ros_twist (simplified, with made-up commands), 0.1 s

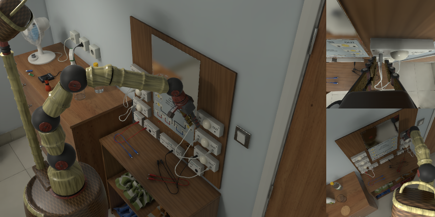R 626 -240 432, 43 -7 -90, 3 -100 9, 24. Base. Camera -300 -1181 1513, 49 63 -60, 79 -62 0

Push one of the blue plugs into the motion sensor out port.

twist: {linear: {x: -0.045, y: 0.007, z: 0.049}, angular: {x: 0.00, y: 0.00, z: 0.00}}
gripper: {position: 0.024}
cmd_vel: {linear: {x: 0.000, y: 0.000}, angular: {z: 0.00}}
